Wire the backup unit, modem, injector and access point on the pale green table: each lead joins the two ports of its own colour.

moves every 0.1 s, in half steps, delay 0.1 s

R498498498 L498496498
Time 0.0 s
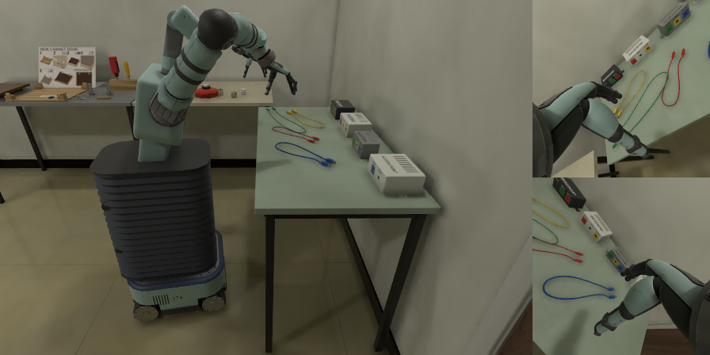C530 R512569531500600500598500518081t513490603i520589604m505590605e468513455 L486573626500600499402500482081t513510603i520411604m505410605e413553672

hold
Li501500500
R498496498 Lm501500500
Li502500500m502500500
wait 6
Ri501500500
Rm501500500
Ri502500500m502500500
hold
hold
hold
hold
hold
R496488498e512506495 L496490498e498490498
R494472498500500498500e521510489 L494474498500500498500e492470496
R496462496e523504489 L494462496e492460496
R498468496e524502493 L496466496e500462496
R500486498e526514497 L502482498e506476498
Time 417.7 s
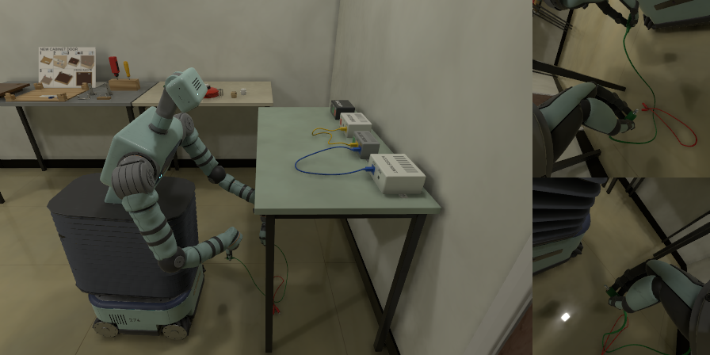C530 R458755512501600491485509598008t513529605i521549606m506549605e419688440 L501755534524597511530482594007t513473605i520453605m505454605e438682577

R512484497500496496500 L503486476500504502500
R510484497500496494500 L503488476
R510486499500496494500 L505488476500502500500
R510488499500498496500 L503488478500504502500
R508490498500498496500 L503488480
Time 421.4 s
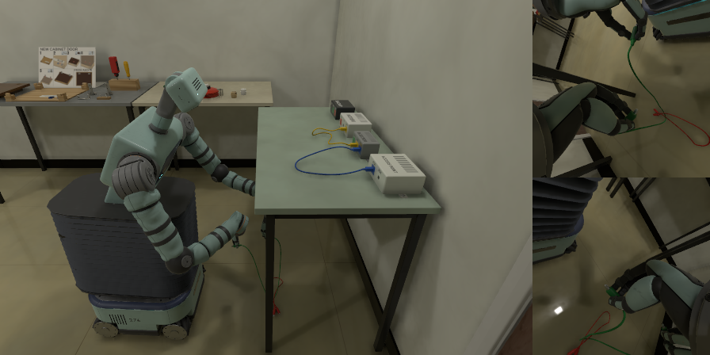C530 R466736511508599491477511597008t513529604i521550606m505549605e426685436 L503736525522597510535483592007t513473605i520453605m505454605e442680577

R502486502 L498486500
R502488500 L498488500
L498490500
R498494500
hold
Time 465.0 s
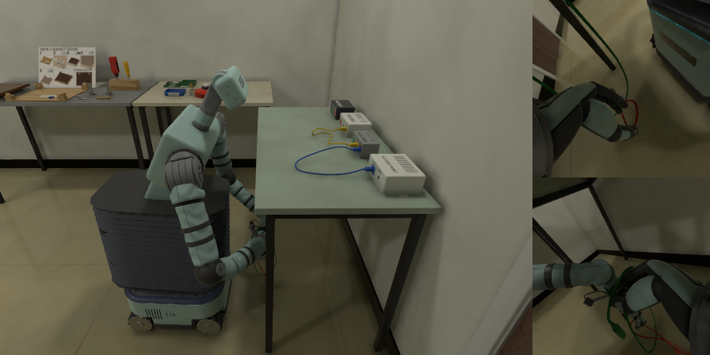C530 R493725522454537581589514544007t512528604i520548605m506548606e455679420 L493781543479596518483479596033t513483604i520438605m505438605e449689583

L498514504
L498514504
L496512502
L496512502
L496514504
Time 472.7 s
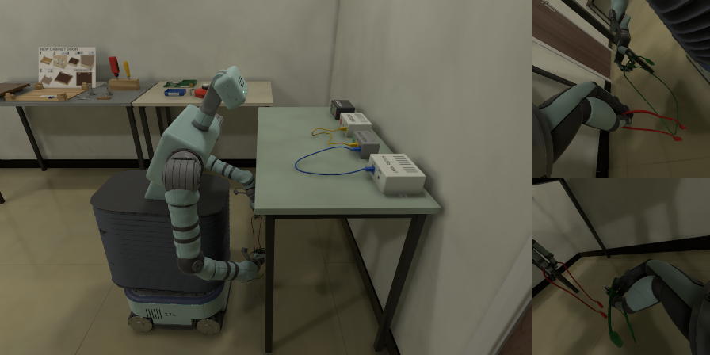C530 R490754517470537588595514527007t512528604i520548605m506548606e435689440 L487740569514599495463510592000t512464604i520460605m505460605e410673614

L501464522494494494500
L499466520494494494500
L499470518496496496500
L501476512496496496500
L500484508
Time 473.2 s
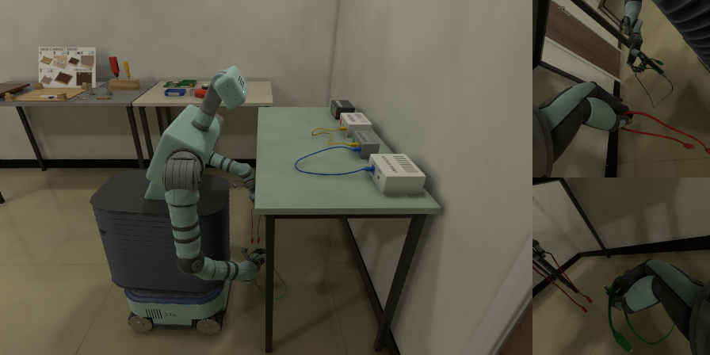C530 R490754517470537588595514527007t512528604i520548605m506548606e435689440 L488731574519598491460516590000t512464604i520460605m505460605e406668619

hold
hold
hold
hold
hold
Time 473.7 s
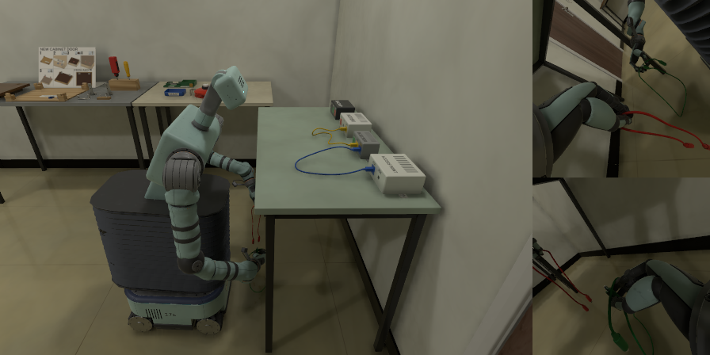C530 R490754517470537588595514527007t512528604i520548605m506548606e435689440 L488730575520598490459517590000t512464604i520460605m505460605e406667619

hold
hold
hold
hold
hold
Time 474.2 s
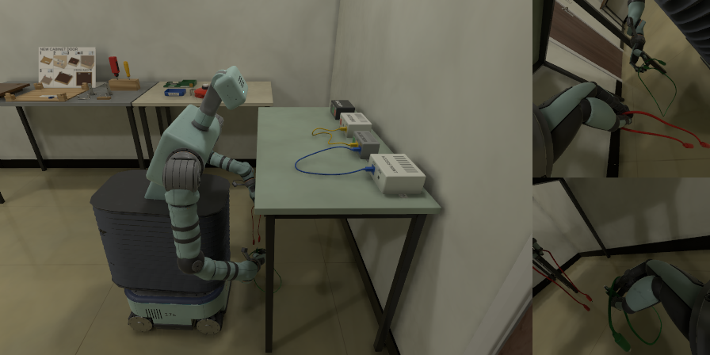C530 R490754517470537588595514527007t512528604i520548605m506548606e435689440 L488730575520598490459517590000t512464604i520460605m505460605e406667619

hold
hold
hold
hold
hold
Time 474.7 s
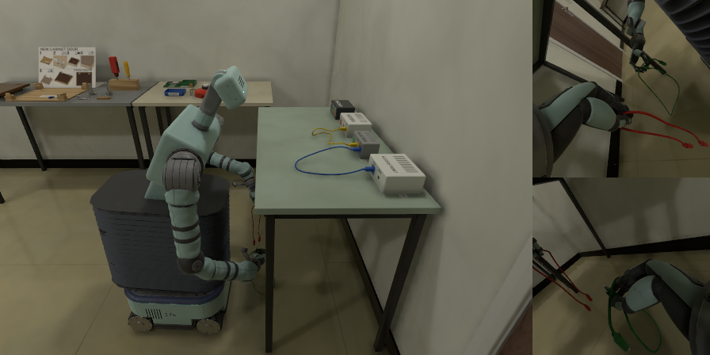C530 R490754517470537588595514527007t512528604i520548605m506548606e435689440 L488730575520598490459517590000t512464604i520460605m505460605e406667619

hold
hold
hold
B497500500
B487500500
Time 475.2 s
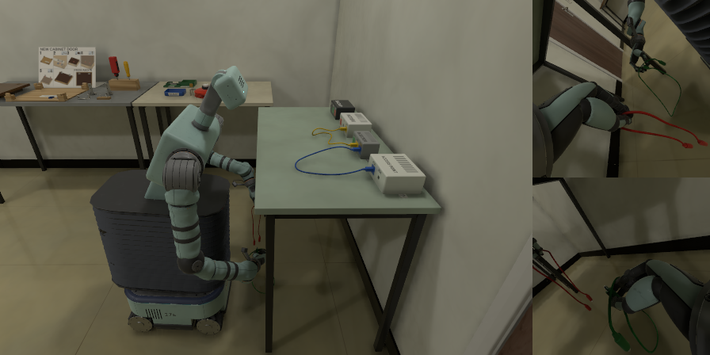C530 R490754517470537588595514527007t512528604i520548605m506548606e435689440 L488730575520598490459517590000t512464604i520460605m505460605e406667619

B472500500
B458499500
B449499500
B446499500
B449500499
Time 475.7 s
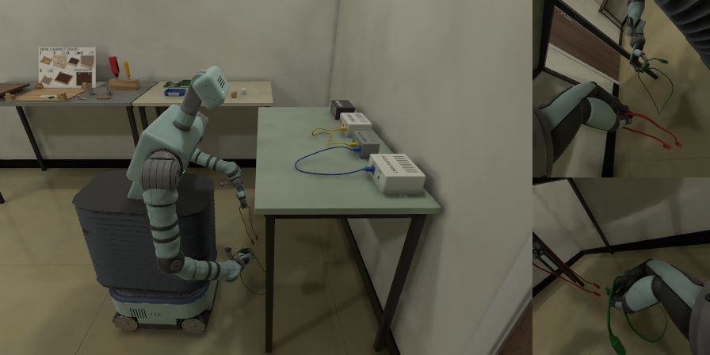C530 R469754518470537588595514527007t512528604i520548605m506548606e417689440 L467729576520597490459517590000t512464604i520460605m505460605e388667620

B457500499
B469499500
B485499500
hold
hold
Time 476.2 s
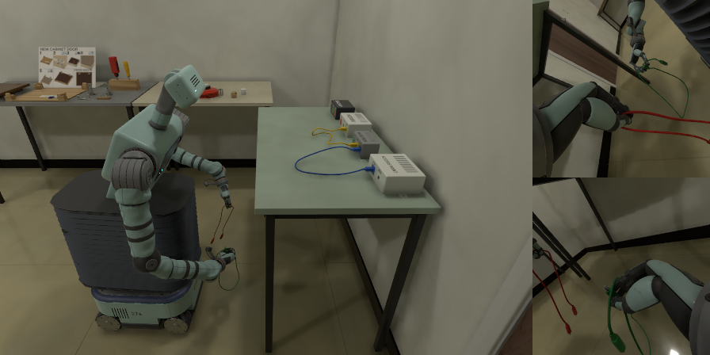C530 R452754518470537588595514526007t512528604i520548605m506548606e398689441 L450729576520597490459517590000t512464604i520460605m505460605e369667620

hold
hold
hold
hold
hold
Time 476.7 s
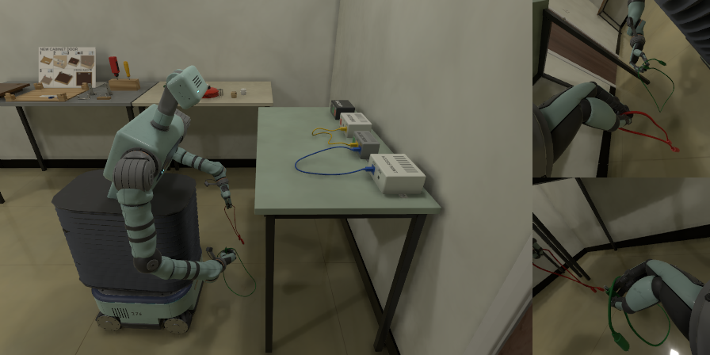C530 R453754518470537588595514526007t512528604i520548605m506548606e398689441 L451730576520598490459517590000t512464604i520460605m505460605e369667620

hold
hold
hold
hold
hold
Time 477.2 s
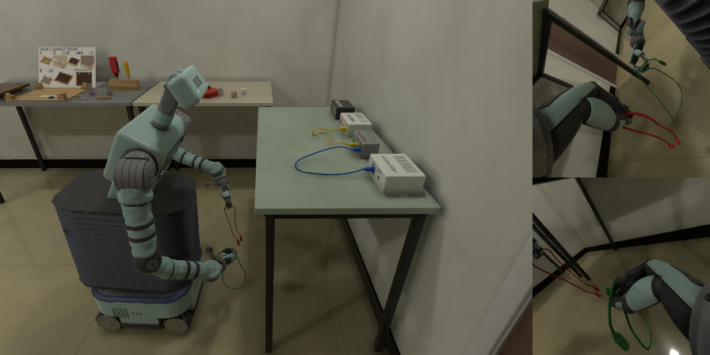C530 R453754518470537588595514526007t512528604i520548605m506548606e398689441 L451730576520598490459517590000t512464604i520460605m505460605e369667620

hold
hold
hold
hold
hold
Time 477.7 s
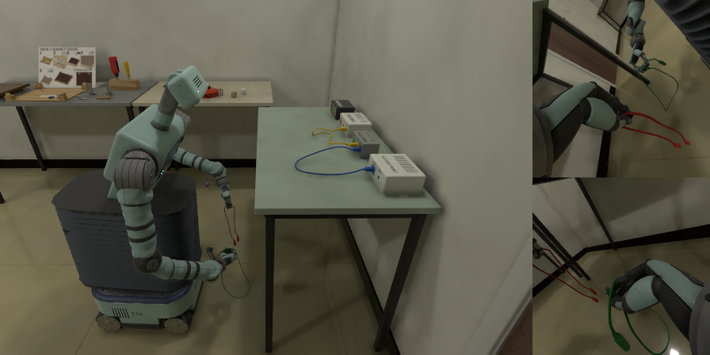C530 R453754518470537588595514526007t512528604i520548605m506548606e398689441 L451730576520598490459517590000t512464604i520460605m505460605e369667620

hold
hold
hold
hold
R500492500 L500490500
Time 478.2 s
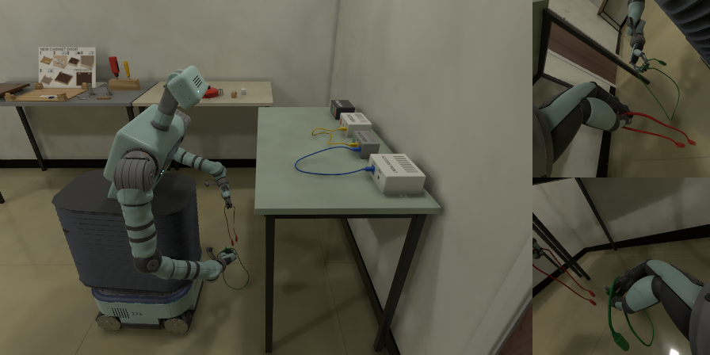C530 R453754518470537588595514526007t512528604i520548605m506548606e398689441 L451730576520598490459517590000t512464604i520460605m505460605e369667620

R502478500500500498500e502482506 L502478500500500498500e502486500
R504462500e503460514 L502462500e502472496
R504448500500500498500e503446518 L500450498500500498500e500460496
R500442498e501444510 L498444498e502456500
R500446498e501444512 L500448500e502458500
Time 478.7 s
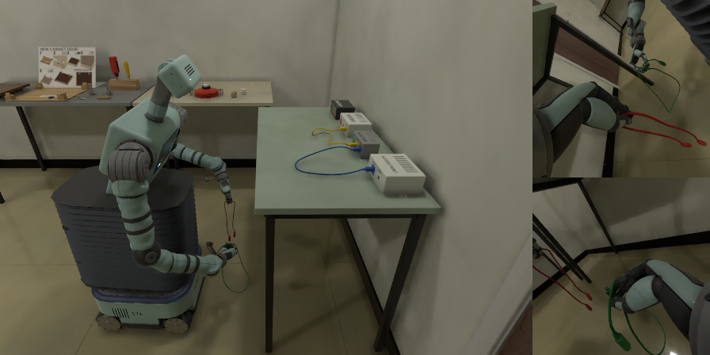C530 R454745518471538588596513526007t512528604i520548605m506548606e398682442 L452721576521597490460518590000t512464604i520460605m505460605e369661620

R500456500e505446520 L500456500e502460496
R498460500e507446524 L498460500e502462496
R498458498e507446522 L498458498e502460496
R498456500e507444522 L498456498e502460496
R498460498e509444524 L498458500e502460496
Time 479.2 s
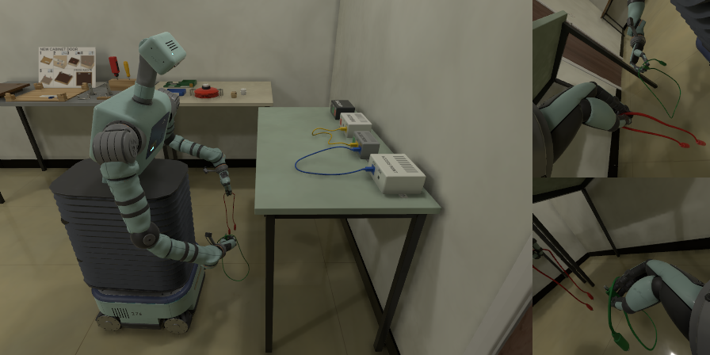C530 R454733518471538588596513526007t512528604i520548605m506548606e398667447 L452708576521597490460518590000t512464604i520460605m505460605e368649619

R496462500e512444527 L496462500e502460494
R494466500e516442529 L496466500e502462494
R494472498500500502500e528438540 L496472500500500502500e503464490
Re532452538 Le505478490
R496496500 L498496498502500502500
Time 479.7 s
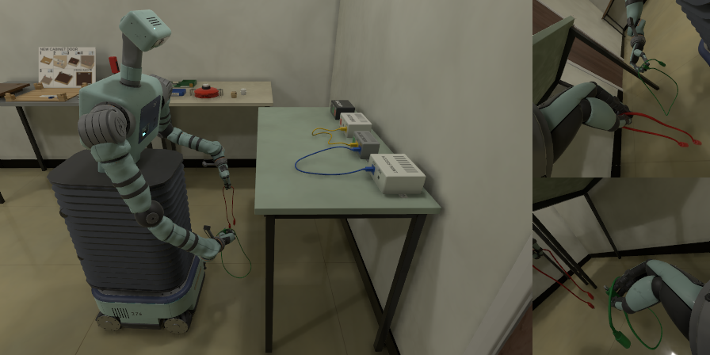C530 R453724518471537588596513526007t512528604i520548605m506548606e402651455 L451700576521597490460518590000t512464604i520460605m505460605e368638618

R498502500
L500494500500500500500
hold
hold
hold
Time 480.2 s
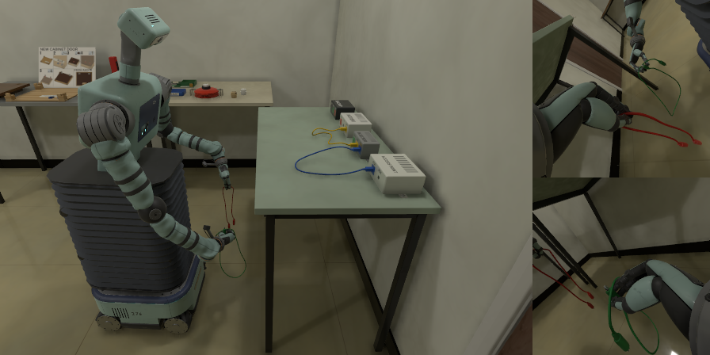C530 R453725518470537588595514526007t512528604i520548605m506548606e404648457 L451700576520598490459517590000t512464604i520460605m505460605e368637617

hold
hold
hold
hold
L498496498
